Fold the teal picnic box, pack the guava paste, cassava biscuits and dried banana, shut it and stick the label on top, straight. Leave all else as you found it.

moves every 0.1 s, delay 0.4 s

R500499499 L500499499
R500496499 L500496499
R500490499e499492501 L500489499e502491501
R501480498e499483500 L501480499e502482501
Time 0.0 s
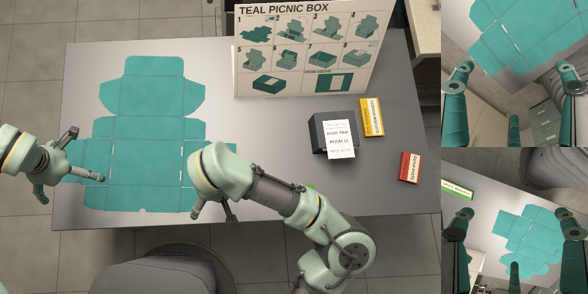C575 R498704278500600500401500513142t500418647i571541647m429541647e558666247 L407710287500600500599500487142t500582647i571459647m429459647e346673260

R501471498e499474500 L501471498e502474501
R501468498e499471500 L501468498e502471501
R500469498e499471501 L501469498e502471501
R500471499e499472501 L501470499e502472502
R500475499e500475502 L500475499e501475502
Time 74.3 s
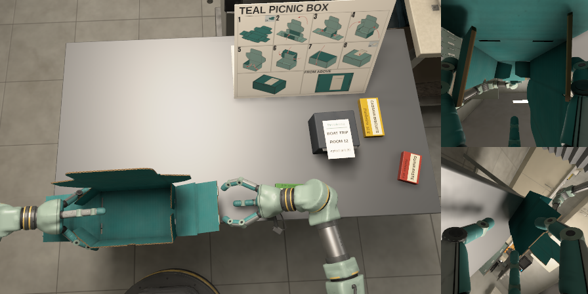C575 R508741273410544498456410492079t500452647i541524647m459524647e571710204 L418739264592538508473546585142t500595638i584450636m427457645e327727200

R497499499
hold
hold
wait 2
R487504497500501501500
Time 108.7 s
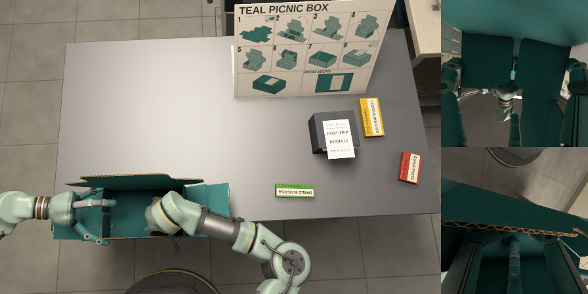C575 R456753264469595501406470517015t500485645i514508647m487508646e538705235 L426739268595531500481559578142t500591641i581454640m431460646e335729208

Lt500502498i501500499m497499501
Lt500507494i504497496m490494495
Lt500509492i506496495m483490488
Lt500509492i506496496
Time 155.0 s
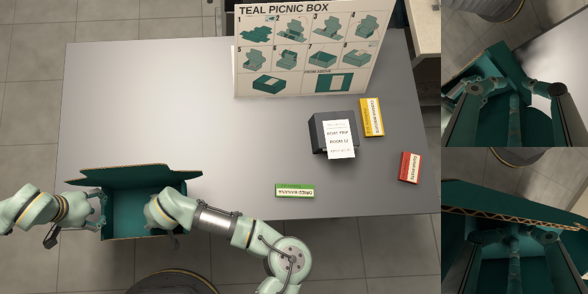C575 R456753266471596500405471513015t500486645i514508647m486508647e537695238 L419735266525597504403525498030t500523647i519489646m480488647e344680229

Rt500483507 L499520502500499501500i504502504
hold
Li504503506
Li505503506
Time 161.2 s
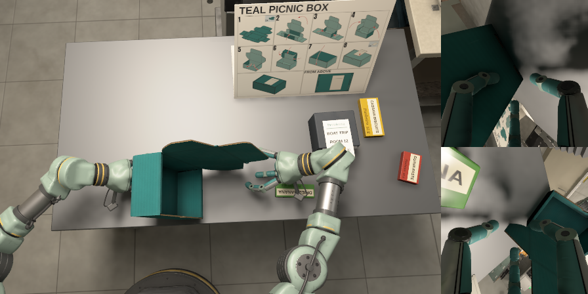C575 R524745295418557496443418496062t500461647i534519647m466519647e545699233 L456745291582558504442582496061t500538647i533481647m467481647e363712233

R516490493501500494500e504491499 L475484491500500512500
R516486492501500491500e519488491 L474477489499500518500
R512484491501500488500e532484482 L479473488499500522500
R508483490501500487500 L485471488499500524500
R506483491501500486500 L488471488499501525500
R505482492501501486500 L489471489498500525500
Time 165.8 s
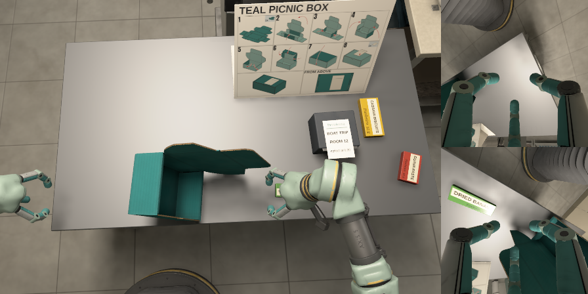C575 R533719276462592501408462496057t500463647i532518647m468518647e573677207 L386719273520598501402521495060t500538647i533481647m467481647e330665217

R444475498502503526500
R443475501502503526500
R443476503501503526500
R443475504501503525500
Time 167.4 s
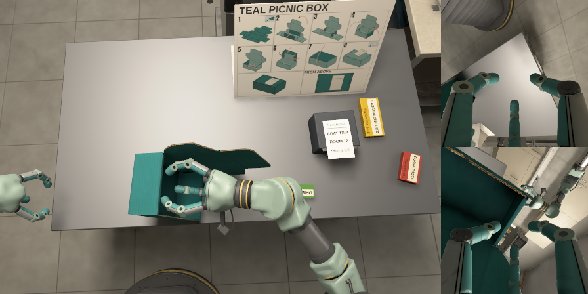C575 R475693277405529512471404500055t500465646i530518646m469518646e568694213 L386720273521598501402521495060t500538647i533481647m467481647e330665217

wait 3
R499499498
hold
hold
R489504499500500501500m501500500
R478509499500500502500t500504500i495497499m506497499
R470513499t500502500i498499500m502499500
R469513500t500504501i497498501m503498501
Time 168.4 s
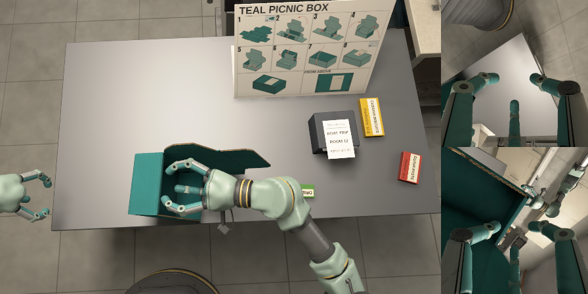C575 R475693277405529512470404500055t500465646i530518646m469518646e568694213 L386720273521598501402521495060t500538647i533481647m467481647e330665217

R471512500t500502500i498499500m502498500
R474510499t500508498i490494497m510494497
R481506499t500503499i497498499m503498499
Rt500507498i492495497m508495497
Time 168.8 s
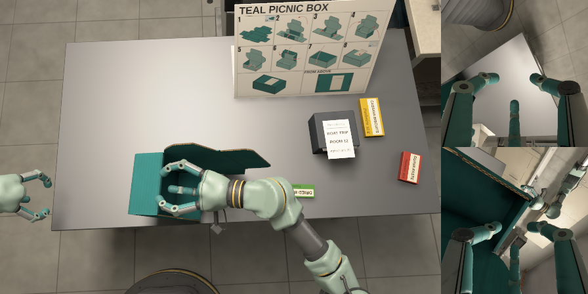C575 R468696278405528512472404500049t500467646i528516646m472516646e565697216 L386720273520598501402521495060t500538647i533481647m467481647e330665217

Rt500497501i504502502m496503502
R499499498t500500502i502501502m498502502
Rt500500501i500500501m501500501
Rt500501501i499499501m502499501
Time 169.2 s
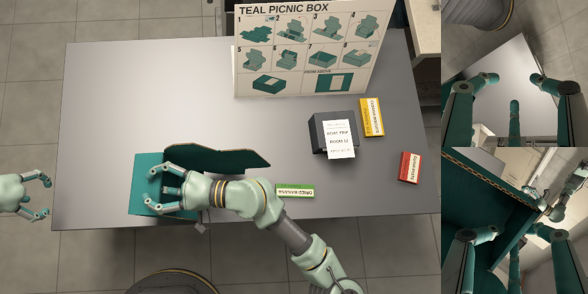C575 R461700278405528512472404500036t500473645i522513645m478512645e562698219 L386720273521598501402521495060t500538647i533481647m467481647e330665217

R500499499t500503499i496498499m504498499
Rt500509497i489494496m510494496
Rt500503499i497498499m503498499
Rt500506498i493496497m507496497
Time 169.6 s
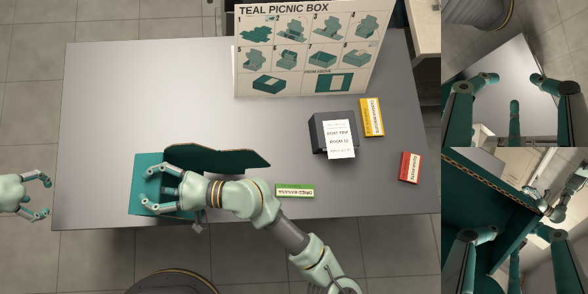C575 R460700278405528512472404500036t500473646i522513646m478513646e562699219 L386720273521598501402521495060t500538647i533481647m467481647e330665217

Rt500497502i504502502m497502502
R500499499t500502499i497498499m503498499
Rt500498502i504502503m495502503
Rt500503499i497498499m503498499
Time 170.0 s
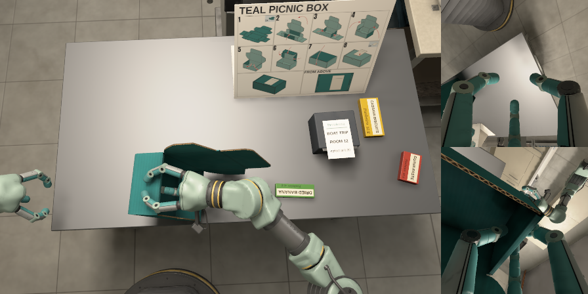C575 R460700278405528512472404500020t500480644i515509644m485509644e562699219 L386720273521598501402521495060t500538647i533481647m467481647e330665217

R500499498t500500502i501501502m498501502
Rt500502499i497499499m503498499
Rt500507497i490495495m510494495
Rt500502500i498499500m502499500
R500499499t500504499i496497498m505497498
Rt500509496i491494495m510494494
Rt500514493i485491490m515491490
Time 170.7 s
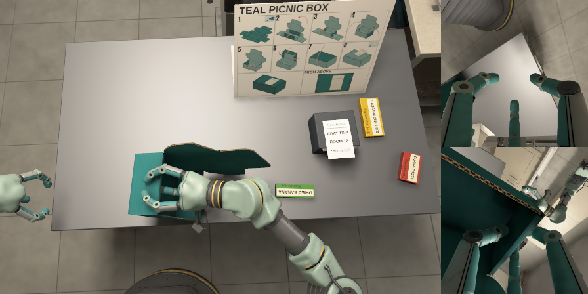C575 R460700278405528512472404500020t500481645i515509645m485508645e562699219 L386720273521598501402521495060t500538647i533481647m467481647e330665217

Rt500512494i487492492
Rt500513495i489492493m511491493
Rt500512494
hold
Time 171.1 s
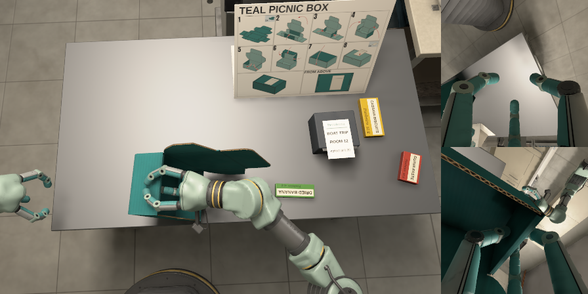C575 R460700278405528512472404500008t500484644i508506642m492506642e562699219 L386720273521598501402521495060t500538647i533481647m467481647e330665217

Rt500512494m511491492
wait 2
R484502499500500493500
R469504499500500485500
R456507500500500479500
R452510500500500476500t500513494i489491492m512491492
R453514500499500476500
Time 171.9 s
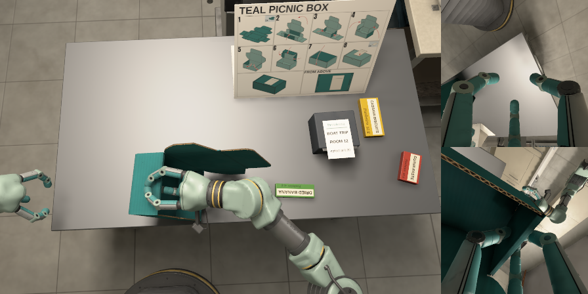C575 R460700278405529512471404500005t500485644i506506642m494506642e562698220 L386720273521598501402521495060t500538647i533481647m467481647e330665217

R454516500499500476500
R457520500500501476500
R458522500500501475500
R460526500500501475500
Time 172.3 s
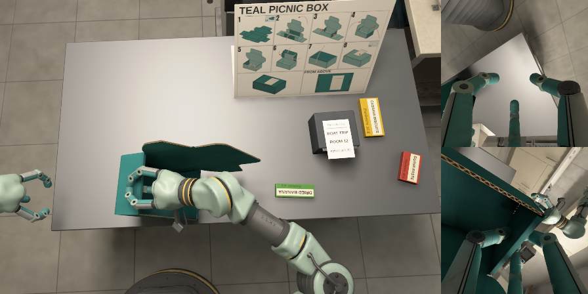C575 R445704278415551511449414501005t500486645i506506642m494506643e551687230 L386720273521598501402521495060t500538647i533481647m467481647e330665217

R461528500500500475500
R463531500500500476500
R466533500500500476500
R469536500500500476500
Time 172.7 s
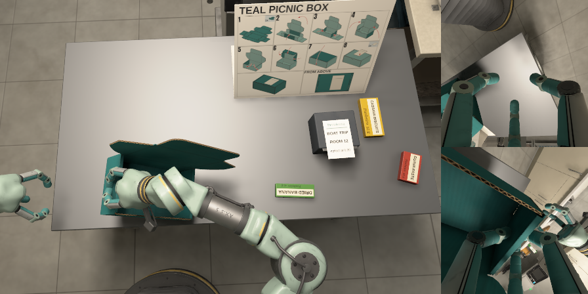C575 R432712279432572511428431502005t500486645i506506642m494506643e534675239 L386720273521598501402521495060t500538647i533481647m467481647e330665217

R472538500500500476500
R475538500500500477500
R479536499500501479500
R484531499500501482500
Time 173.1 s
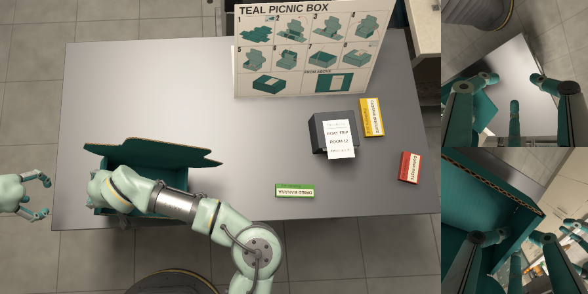C575 R420726279457590510410456502005t500486645i506506642m494506643e513669245 L385720273521598501402521495060t500538647i533481647m467481647e330665217

R488526499500500486500
R492523499500500488500
R494520499500500490500
R496514499500500493500
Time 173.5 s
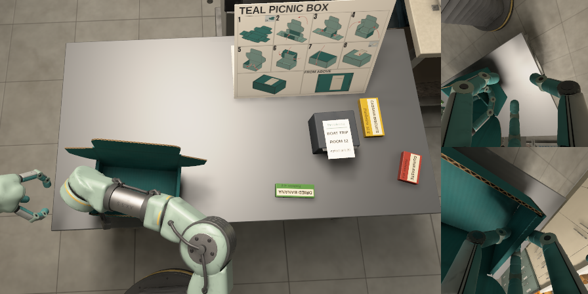C575 R414737280476597510403476503005t500486645i506506642m494506643e492668246 L385720273521598501402521495060t500538647i533481647m467481647e330665217

R498507499500500496500
hold
R501499498
hold
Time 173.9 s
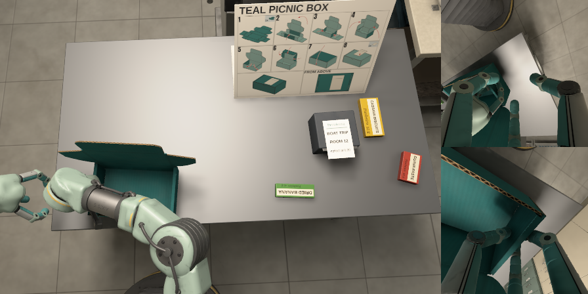C575 R411744280489599509401488502005t500486645i506506642m494506643e481670245 L385720273521598501402521495060t500538647i533481647m467481647e330665217

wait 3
R502498499
hold
hold
R513496501500499498500
R524493504500499496500
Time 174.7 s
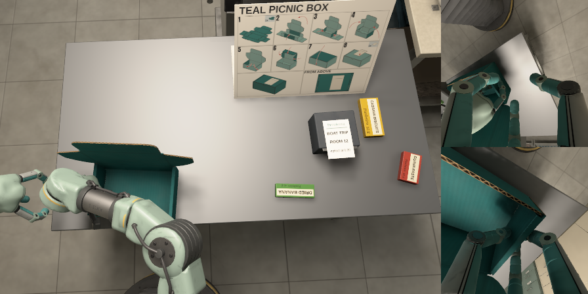C575 R411745280490599509401490503005t500486645i506506642m494506643e480670244 L385720273521598501402521495060t500538647i533481647m467481647e330665217

R537493507500498496500
R545495508
R550498508500498499500
R551499509500497500500
R551499509500497500500
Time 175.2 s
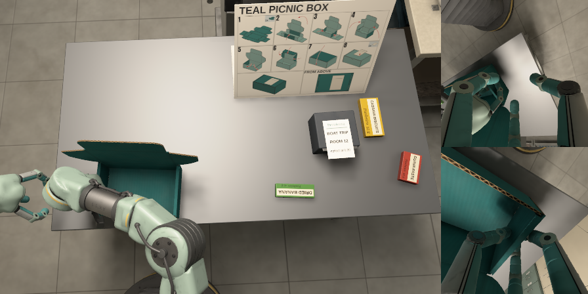C575 R417743281493599509400493501005t500486645i506506642m494506643e483668245 L385720273521598501402521495060t500538647i533481647m467481647e330665217

R551498509500497500500
R551498508500497500500
R552498508
R552499509500498500500
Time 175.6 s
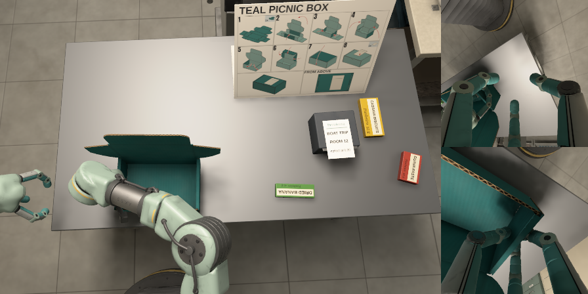C575 R433743284494599509400494499005t500485645i506506642m494506643e497667246 L386720273521598501402521495060t500538647i533481647m467481647e330665217

R550500508500498500500
R542502507500498502500
R533504505500498504500
R521503502500499504500
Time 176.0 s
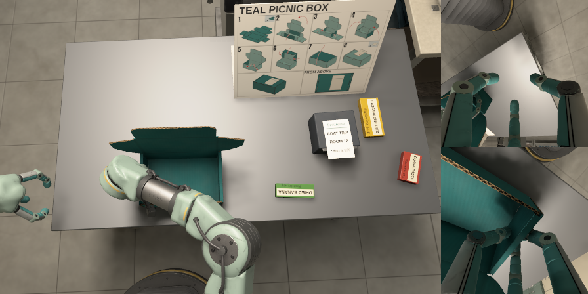C575 R449743287493599509400494496005t500485645i506506642m494506643e510666245 L385720273521598501402521495060t500538647i533481647m467481647e330665217

hold
hold
R501499499
hold
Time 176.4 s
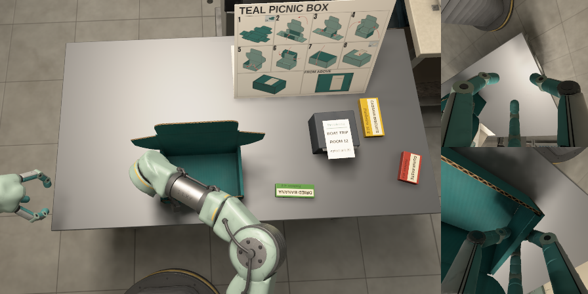C575 R461744290490599509401490494005t500485645i506506642m494506643e521668243 L386720273521598501402521495060t500538647i533481647m467481647e330665217

hold
R500499499t500507497i494495496m506495496
R499499499t500499500i499500500m501500500
Rt500499500i501501500m499501500
R498496498t500498500i502501500m498501500
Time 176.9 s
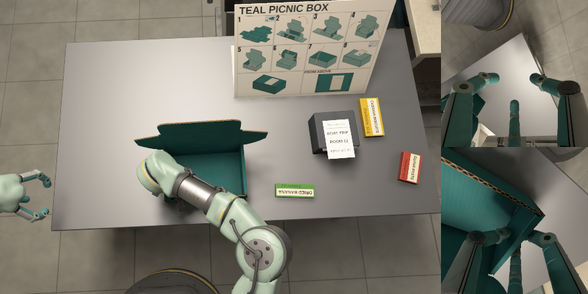C575 R461744290490599509401490494005t500485645i506506642m494506643e522668243 L385720273521598501402521495060t500538647i533481647m467481647e330665217

R499482496t500497500i503501500m497501500
R500466493t500491500i509504501m490505501
R503453491t500486500i515507502m483507502
R509450490500500501500t500496501i509503503m490503503
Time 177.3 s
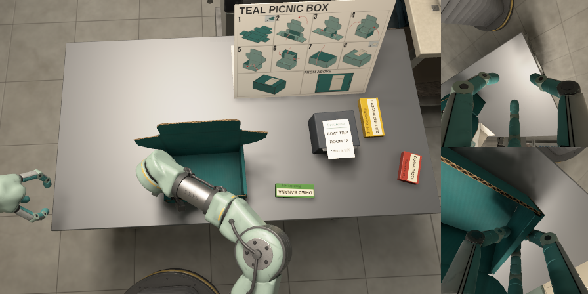C575 R461744290490599509401490494010t500483645i508507643m493508643e522668243 L385720273521598501402521495060t500538647i533481647m467481647e330665217

R525458492499500502500t500492501i512505502m488505502
R544469494498499502500t500496501i508504502
R559480496498499503500t500493500i509505501m492504500
R568487497498499503500t500497500i505502500m496502500
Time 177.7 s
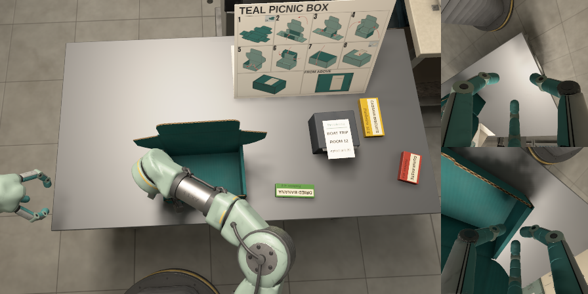C575 R461733288489599509401490494034t500472646i519512645m480513645e524661241 L385720273521598501402521495060t500538647i533481647m467481647e330665217

R571491498498499503500t500496500i505503500m495502500
R571492498498499503500t500496500i504502500m496502500e542501476
R570493498498499503500m496502500
R570495498498500503500i502501500
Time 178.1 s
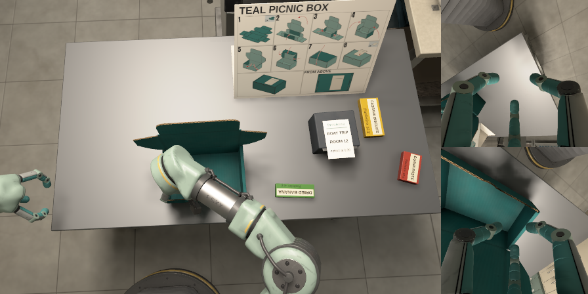C575 R480724286486599507401486493051t500466646i529517646m472517646e537657234 L386720273521598501402521495060t500538647i533481647m467481647e330665217

R571496499497500502500
R571498501497500502500
R571498501497500501500
R570499501497500501500
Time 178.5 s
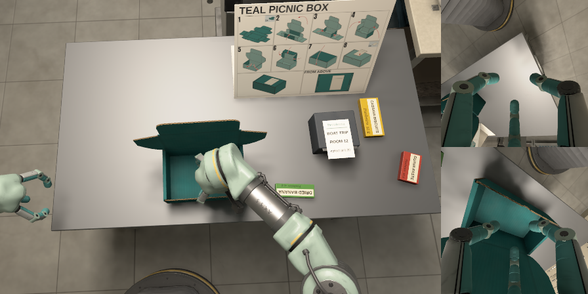C575 R500722286483598505402483493059t500463646i532519646m468519646e551658226 L386720273521598501402521495060t500538647i533481647m467481647e330665217

R570498501497500501500
R566499501497500501500
R548498500
R527499499
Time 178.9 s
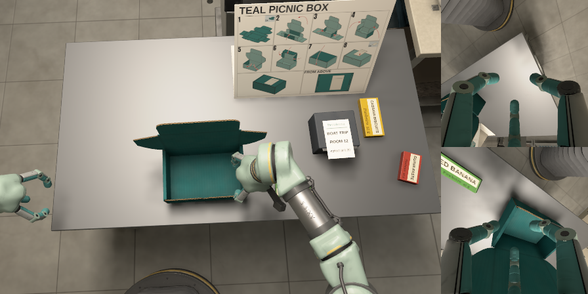C575 R522722287480598501402481493059t500462646i533519646m467519646e559660219 L386720273521598501402521495060t500538647i533481647m467481647e330665217

R510498499500500500500
hold
hold
hold
